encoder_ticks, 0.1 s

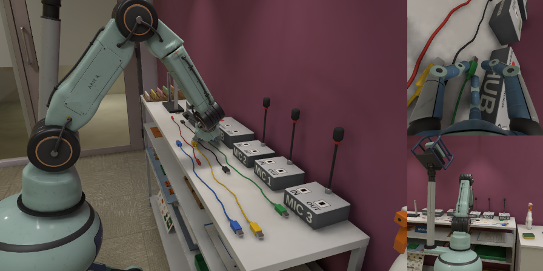R joints -6 20 117 86 49 -79, 456 240 21, 22 78 -58, 92 3 40, 27, tips 0 -21 147, 19 11 146, -19 11 146. Torso joints 156. Base. Camera 113 -781 424, 29 89 -35, 95 -31 0
1982,2278,3380,3024,2600,1144,27,0,-21,147,19,11,146,-19,11,146,156,0,0,2048

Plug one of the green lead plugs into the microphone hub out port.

1982,2281,3382,3032,2600,1135,29,0,-22,147,19,11,146,-19,11,146,156,0,0,2048
